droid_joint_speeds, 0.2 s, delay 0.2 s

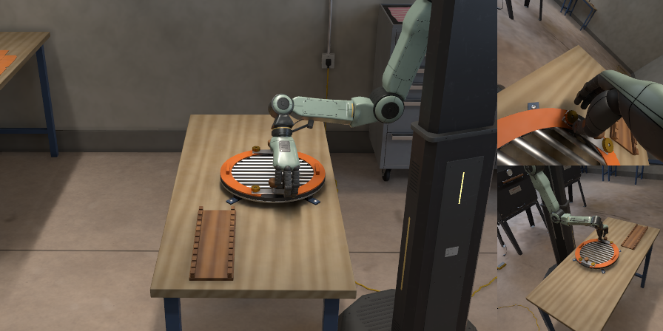R joints -78 12 87 37 -95 -83, 54 467 68, 0 1 -100, -97 25 0, 35, tips 11 26 148, 30 80 150, 8 80 150, -13 48 79. Torso joints 803. Base. Camera -1756 1201 1140, 85 -28 -45, -32 -95 0

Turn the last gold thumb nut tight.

[0.37, -0.01, 0.00, 0.03, -0.22, -0.29, 0.78, 0.018, 0.021, -0.002, 0.000, 0.000, 0.000, 0.000, 0.000, 0.000, 0.000, 0.000, 0.000, 0.000, 0.000, 0.000, 0.00]
